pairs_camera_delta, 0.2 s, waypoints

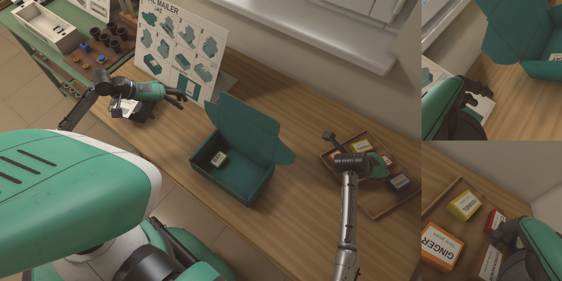R 455 103 866, 16 54 83, 89 -44 11, 51, tips 15 11 124, 24 77 125, 6 77 126, -10 40 58, -21 39 53. L -148 -98 940, 26 45 86, -93 34 11, 96, tips 16 3 124, 21 -98 126, 0 -119 121, -12 -99 122, -28 -98 106. Base. Camera 870, -9 -50 -86

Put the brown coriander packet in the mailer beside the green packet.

R: position x=-18 y=-11 z=-38 rotation rx=-0.1 ry=-0.5 rz=-0.9 grip=-15 thumb thumb_x=+1 thumb_y=+12 thumb_z=-1 index index_x=+0 index_y=-6 index_z=-1 middle middle_x=+0 middle_y=-7 middle_z=-1 ring ring_x=+0 ring_y=+0 ring_z=-1 little little_x=+0 little_y=+1 little_z=-1 | L: position x=+0 y=+0 z=+0 rotation rx=+0.1 ry=+0.1 rz=-0.1 grip=-1 thumb thumb_x=+0 thumb_y=+0 thumb_z=+0 index index_x=+0 index_y=+1 index_z=+0 middle middle_x=+0 middle_y=+1 middle_z=+0 ring ring_x=+0 ring_y=-1 ring_z=+0 little little_x=+0 little_y=-1 little_z=-1
